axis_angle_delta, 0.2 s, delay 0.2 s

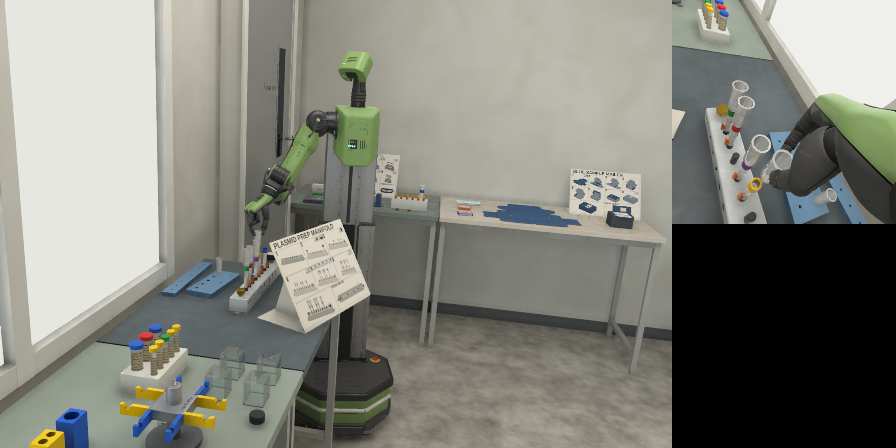R 546 -382 218, 10 6 -99, 54 -84 0, 8, tips 15 31 124, 15 64 125, 7 44 63, -10 42 56. Base. Camera 2620 -275 803, -96 8 -25, 7 100 6

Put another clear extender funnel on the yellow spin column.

position: 0.3 0.8 -0.3; rotation: 0.02 -0.03 1.00 1.6; gripper: 0.0; thumb: 0.1 0.9 -0.3; index: 0.2 -0.9 -0.2; middle: 0.0 0.0 0.1; ring: 0.0 0.0 0.0
base: 0.0 0.0 0.0
